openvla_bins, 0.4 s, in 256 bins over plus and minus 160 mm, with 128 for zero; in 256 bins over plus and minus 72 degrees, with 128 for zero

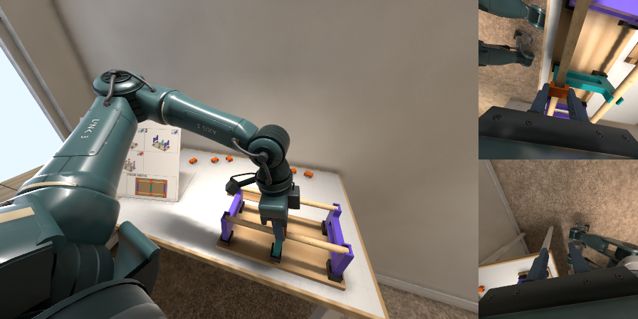R 410 205 122, -1 85 53, -31 51 -81, 39. L 96 157 370, 21 86 46, 31 -51 80, 34. Base. Head 33 32. Camera 462, 0 -85 -53

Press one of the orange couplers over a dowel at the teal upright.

128 128 128 128 128 128 91 127 139 135 127 127 129 0 128 128 128 128 128
